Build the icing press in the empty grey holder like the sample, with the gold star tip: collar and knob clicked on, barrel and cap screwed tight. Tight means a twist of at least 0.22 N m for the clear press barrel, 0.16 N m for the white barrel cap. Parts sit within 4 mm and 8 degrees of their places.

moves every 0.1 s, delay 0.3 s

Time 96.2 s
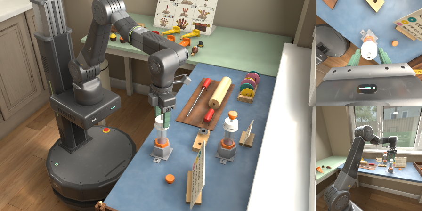C535 R504672468500600500552500414055e454597544

R500500501500486500500
R499500500500498500500
R499500500500503500500
R499501501500509500500
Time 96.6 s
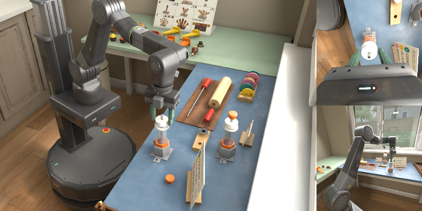C535 R504672468500600500591500460055e454597544

R500502501500518500500
R500503501500534500500
R500503501500549500494
R500503501500556500500
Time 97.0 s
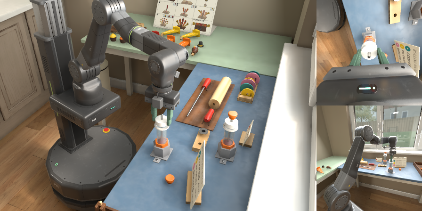C535 R504672468500600500588500452046e454597544

R500503501499558500500
R500503501499558500500
R500503501500558500500
R500503501500558499500
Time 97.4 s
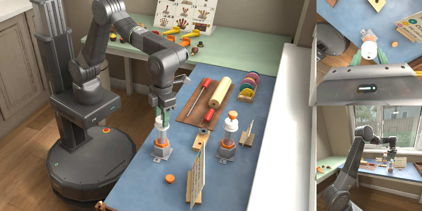C535 R504672468500600500537500407046e454597544

R500503501499558500500
R500503501500558500500
R500503501500558500500
R500503501500558500500
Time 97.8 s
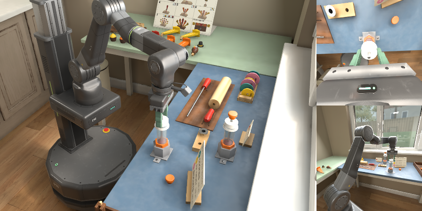C535 R504673468500600500455500411046e454597544

R500503500500557500500
R500503500500557500500
R500502500499558500500
R500502501499558500500
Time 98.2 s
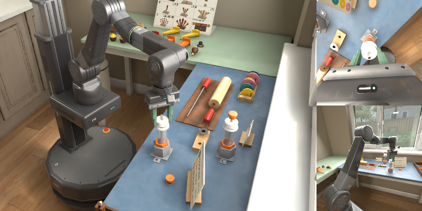C535 R504673468500600500404500474046e454597544

R499502501500558500500
R499501500500558499500
R499501501500558500500
R499501501500558500500
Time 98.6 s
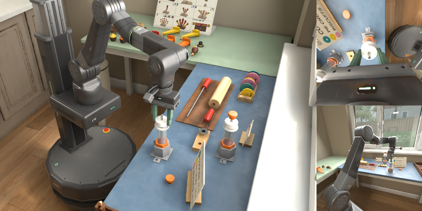C535 R504673468500600500416500554046e454597544

R499501501499558500510
R499500501499557500509
R499500501500552500500
R499500501500533500500
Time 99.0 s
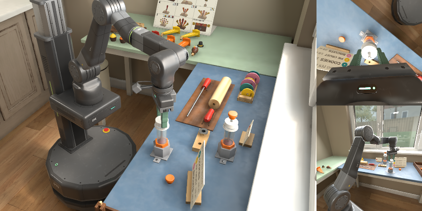C535 R504673468500600500483500599046e454597544

hold
R500499501499502500500
hold
R500499501500500500500
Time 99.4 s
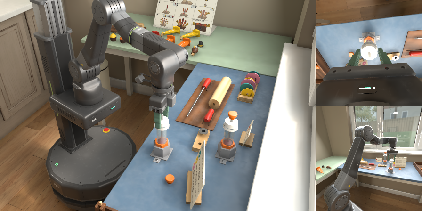C535 R504673468500600500542500591055e454597544

hold
hold
hold
R499499500500492500500
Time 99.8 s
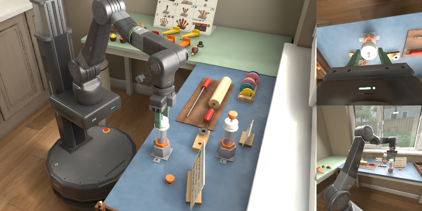C535 R504673468500600500543500590055e454597544

R499498500500482500500
R499498501500466500500
R499499501500452500500
R500500501500444500500
R500500501500443500500
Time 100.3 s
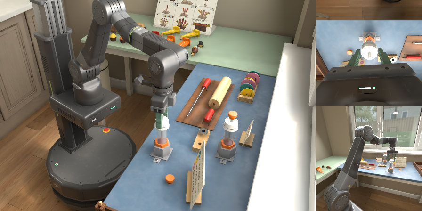C535 R504673468500600500525500597055e454597544

R500499501500443500500
R499499501500443500500
R499499501500443500500
R499499501500443500500
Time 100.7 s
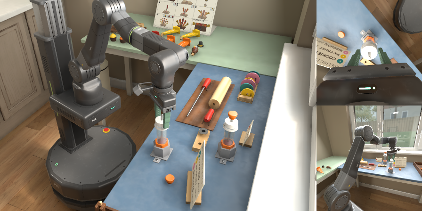C535 R504673468500600500448500585055e454597544

R500499501500443500500
R500499501500443500500
R499499501500443500500
R499499500500443501500
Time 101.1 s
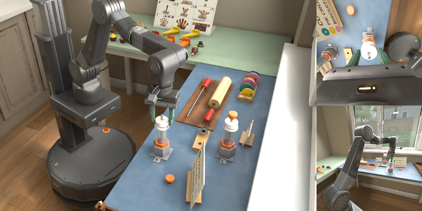C535 R504673468500600500402500518055e454596544

R499500500500443501500
R500500501500443500500
R500499501500443500500
R499499501500443500500
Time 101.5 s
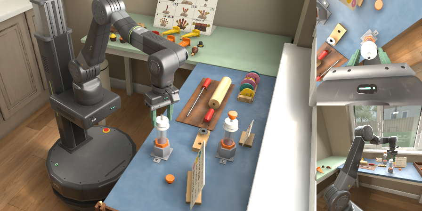C535 R504673468500600500421500439055e454597544

R500500501500443500500
R499499501500443500500
R500499501500443500500
R499499501500443500500
